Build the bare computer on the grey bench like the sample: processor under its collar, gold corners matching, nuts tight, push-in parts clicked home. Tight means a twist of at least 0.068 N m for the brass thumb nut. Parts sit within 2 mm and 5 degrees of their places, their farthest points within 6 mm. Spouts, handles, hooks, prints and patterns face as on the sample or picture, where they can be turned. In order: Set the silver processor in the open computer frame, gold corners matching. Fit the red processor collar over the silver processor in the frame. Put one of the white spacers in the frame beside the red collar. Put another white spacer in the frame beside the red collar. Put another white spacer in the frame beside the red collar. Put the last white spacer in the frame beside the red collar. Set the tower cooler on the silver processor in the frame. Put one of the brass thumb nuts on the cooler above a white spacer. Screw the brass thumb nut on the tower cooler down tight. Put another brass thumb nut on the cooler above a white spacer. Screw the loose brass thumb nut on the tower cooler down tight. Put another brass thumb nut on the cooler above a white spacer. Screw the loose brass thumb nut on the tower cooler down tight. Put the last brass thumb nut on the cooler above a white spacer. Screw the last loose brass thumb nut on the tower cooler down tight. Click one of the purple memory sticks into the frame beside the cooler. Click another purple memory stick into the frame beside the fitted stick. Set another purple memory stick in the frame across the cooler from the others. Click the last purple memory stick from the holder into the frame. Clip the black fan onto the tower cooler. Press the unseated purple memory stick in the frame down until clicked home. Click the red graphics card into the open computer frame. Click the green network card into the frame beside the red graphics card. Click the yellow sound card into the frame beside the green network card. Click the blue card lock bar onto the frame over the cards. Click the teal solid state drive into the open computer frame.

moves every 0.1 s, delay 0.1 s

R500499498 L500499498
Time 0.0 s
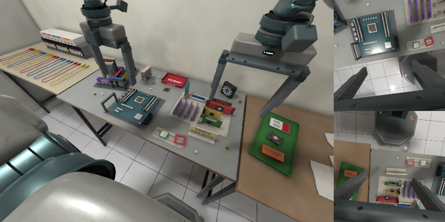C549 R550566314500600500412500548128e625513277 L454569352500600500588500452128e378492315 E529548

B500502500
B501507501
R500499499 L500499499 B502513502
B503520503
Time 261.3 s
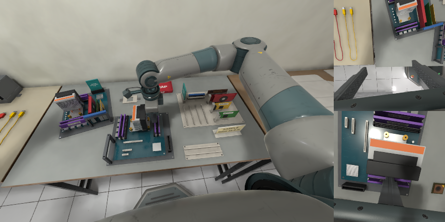C552 R485629336500600500490500599000e568555354 L361567297500600500597500523128e346502214 E488552

R502502500
R503504500
R503507500
R503510500
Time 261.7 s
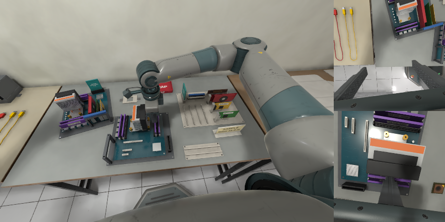C552 R485629336500600500490500599000e568556354 L361567297500600500597500523128e346502214 E488552

R502513500e500504500
R502515500e500505500
Re500506500
hold
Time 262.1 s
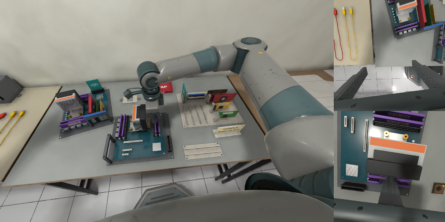C552 R485630337500600500490500599000e568555355 L361568298500600500597500523128e346502215 E488552

R502509500
R502505500
R502503500
R501501500
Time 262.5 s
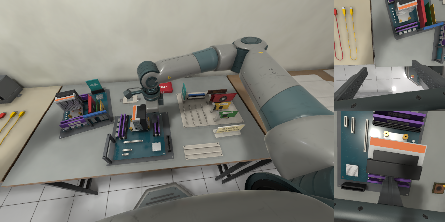C552 R486630336500600500490500599000e568555354 L361568298500600500597500523128e346502215 E488552

hold
hold
hold
R503487500
R507474502
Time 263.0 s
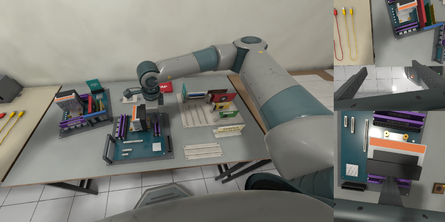C552 R486630336500600499490501599000e568555354 L361567297500600500597500523128e346502214 E488552

R521464508
R536464514501500500528
R551472521
R559482524
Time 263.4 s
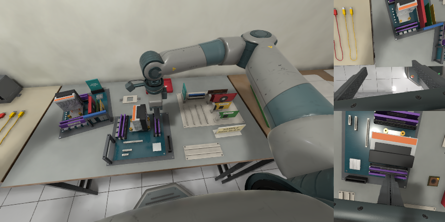C552 R493620339500600500490500599028e579548352 L361567297500600500597500523128e346502214 E488552

R564491526
R564496527e564498479
R564498527e562497476
R565499527
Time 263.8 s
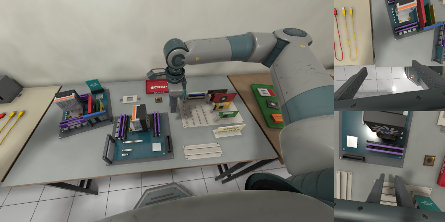C552 R512616347500600500490500599028e599547346 L361567297500600500597500523128e345502214 E488552

R565500527
R565499527
R565499527
R565499527
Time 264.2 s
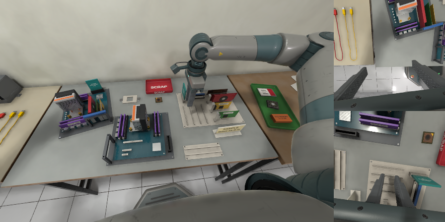C552 R532616356500600500490500599028e617547336 L361567297500600500597500523128e345502214 E488552

R565500527e541500469
R565500527
R565500527
R565499527
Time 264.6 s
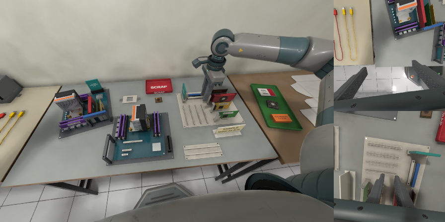C552 R553616366500600500490500599028e630548326 L361567297500600500597500523128e345502214 E488552

R564499527
R562501526
R552507521
R539514516
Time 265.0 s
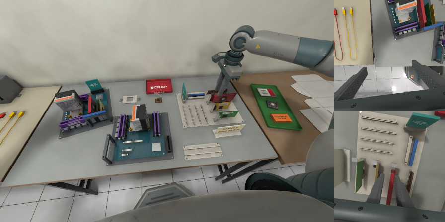C552 R573617374500600500490500599028e638549318 L361567297500600500597500523128e345502214 E488552

R523513509
hold
R504502501
hold
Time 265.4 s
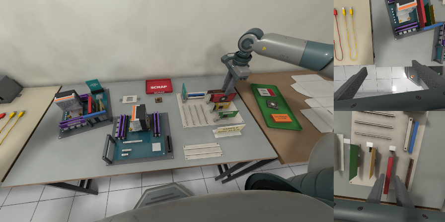C552 R581620378500600500490500599028e640550316 L361567297500600500597500523128e345502214 E488552

hold
hold
R501509498
R501517498e499502502
R501522498e499504501
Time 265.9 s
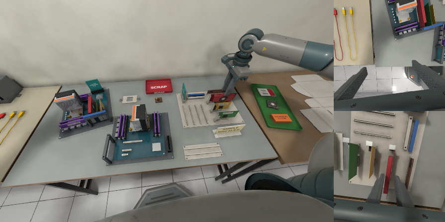C552 R581622378500600500490500599028e640551316 L361567297500600500597500523128e345502214 E488552

R501519499
R500514499
R500508499
hold
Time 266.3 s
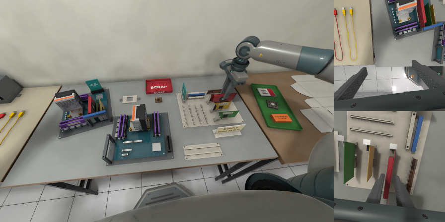C552 R581628377500600500490500599028e640552316 L361567297500600500597500523128e345502214 E488552

hold
hold
R500499499500500500472
hold
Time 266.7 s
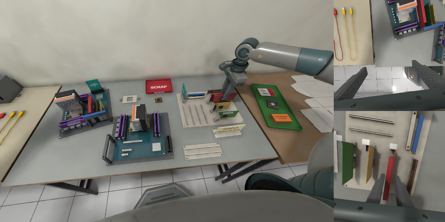C552 R581628377500600500490500599026e640552316 L361567297500600500597500523128e345502214 E488552

hold
hold
R500491499
R500476499
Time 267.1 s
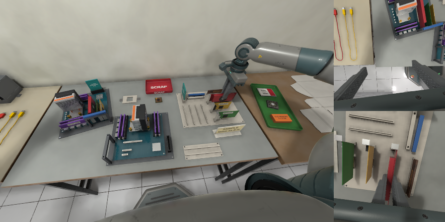C552 R581628377500600500490500599014e640552316 L361567297500600500597500523128e345502214 E488552

R498457498
R495442496
R489435492
R481433488
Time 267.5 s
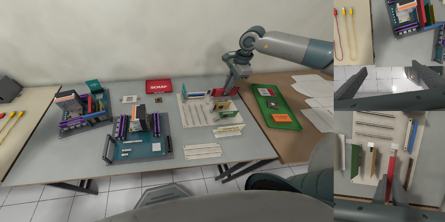C552 R580613377500600500490500600014e640547316 L361567297500600500597500523128e345502214 E488552

R471439483e489477511
R460449477e484476515
R450463472
R444478467
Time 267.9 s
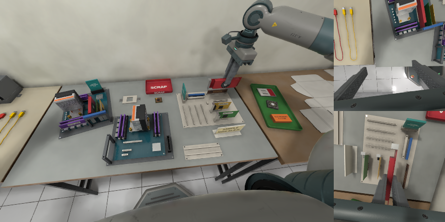C552 R568595370500600501490499600014e636540320 L361567297500600500597500523128e345502214 E488552

R440489465
R438496464
R437498463
R437499463e461490530
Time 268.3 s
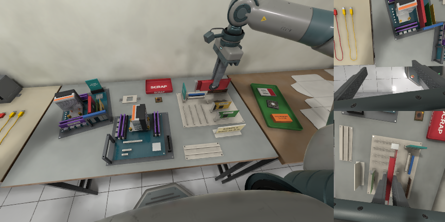C552 R549593360501600501490499600014e626537329 L361567297500600500597500523128e345502214 E488552

R437499463e458488530
R438499463e453487530
R437499463
R438499463
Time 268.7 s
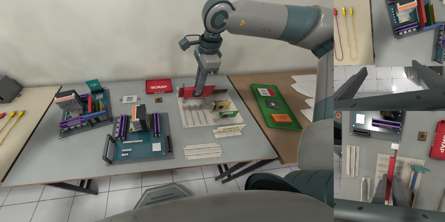C552 R528593348501600501490499600014e612533338 L361567297500600500597500523128e345502214 E488552

R437500463
R438499464
R438499464e433489522
R438499464e431488518
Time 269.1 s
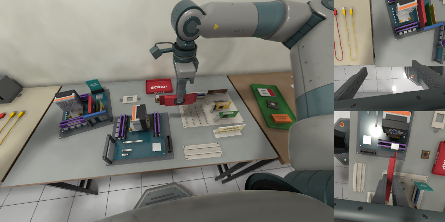C552 R508593337501600500490500600014e591530347 L361568297500600500597500523128e346502214 E488552

R438499463e428487514
R438499463
R438499463
R438499464
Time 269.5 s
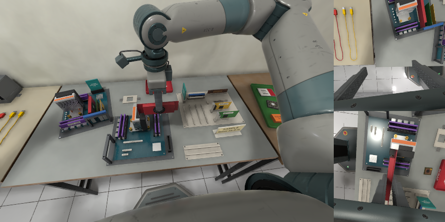C552 R488593325501600500490500600014e568526351 L361567297500600500597500523128e346502214 E488552

R438501464
R438503464
R446515467
R459532475
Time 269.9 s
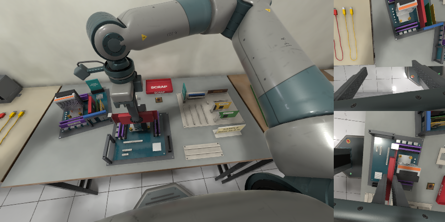C552 R468595314501600500490500600014e544525350 L361567297500600500597500523128e346502214 E488552

R475550484e466528500
R489561492
R497562497
R500556498
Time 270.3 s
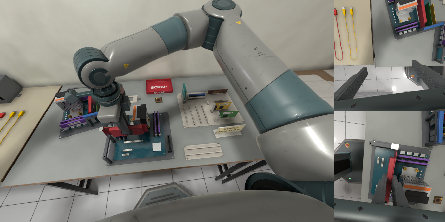C552 R461612311501600500490500600014e535535351 L362567297500600500597500523128e346502214 E488552

R501541498
R501524499
hold
hold
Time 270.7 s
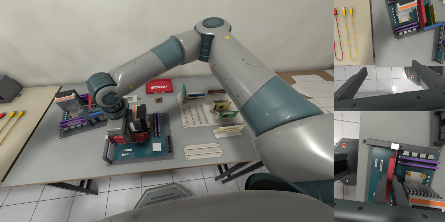C552 R461623310500600500490500599014e534542351 L361568297500600500597500523128e346502214 E488552

hold
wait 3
R501501499
R501503499
R501505499
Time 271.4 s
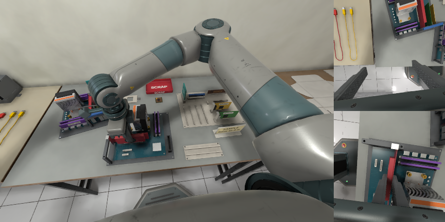C552 R461624310500600500490500599014e534543351 L361567297500600500597500523128e346502214 E488552

R501505499
R501504499
R501505499
R501508499
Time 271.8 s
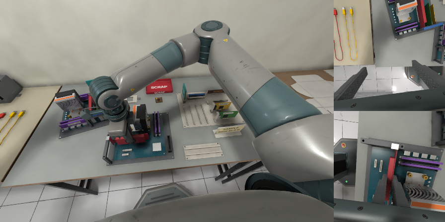C552 R461626310500600500490500599014e534544351 L361567297500600500597500523128e346502214 E488552

R501511499
R501514499
R501519500
R501519499500500500500
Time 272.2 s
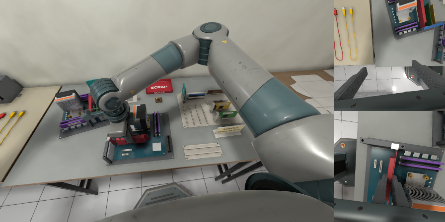C552 R461627311500600501490499599014e533545352 L361567298500600500597500523128e346502214 E488552

hold
R501512499
R502504499
R502502499
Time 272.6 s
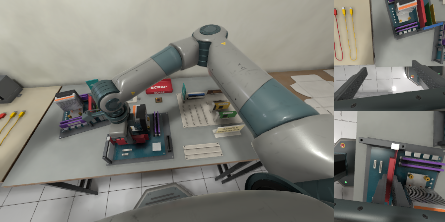C552 R461628311500600500490500599015e533546352 L361568298500600500597500523128e346502215 E488552

R502501499
hold
hold
hold
hold
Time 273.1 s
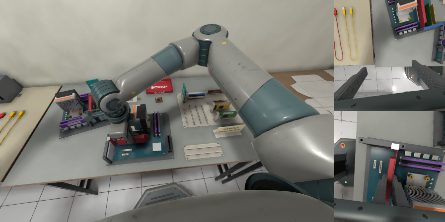C552 R461628310500600500490500600014e534546351 L361567297500600500597500523128e346502214 E488552

R501499499
R501497499
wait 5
R501498499
R501500499500500500510
R501500499500500500508
hold
